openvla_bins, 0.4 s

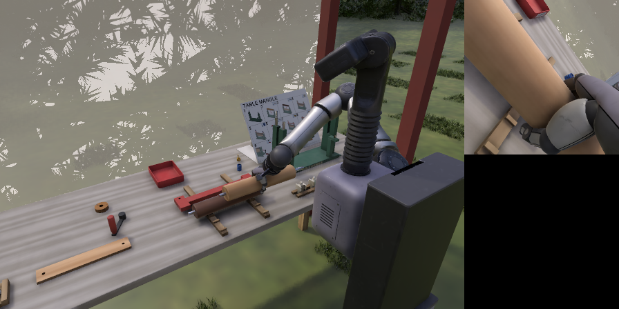R 99 125 1167, 2 88 47, -51 -40 76, 20, tips 14 21 102, 17 57 103, 5 49 103, -10 55 101. Base. Camera 771, -3 -88 -47

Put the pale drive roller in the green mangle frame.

176 59 154 128 128 128 15 128 129 127 128 128 128 128 129 128 128 128 128 128 128 128
